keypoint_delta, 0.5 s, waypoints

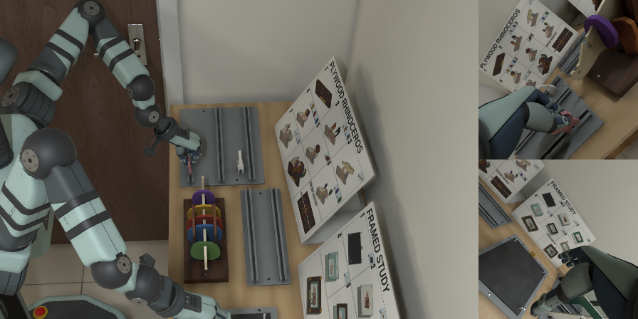R -63 1264 658, 0 100 0, 100 0 7, 81, tips 13 -10 103, 18 89 104, 3 90 105, -11 90 102. L -119 1458 1239, 1 100 -1, -100 1 -6, 0, tips 13 -30 105, 14 -46 106, 5 -37 63, -8 -34 55. Base. Camera 1522, 1 76 65, 100 -1 0

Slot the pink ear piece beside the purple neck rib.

R500500500500500500500500500 L500493500496501500504501500t500494498i501507498m500500496r500500496 B500500500
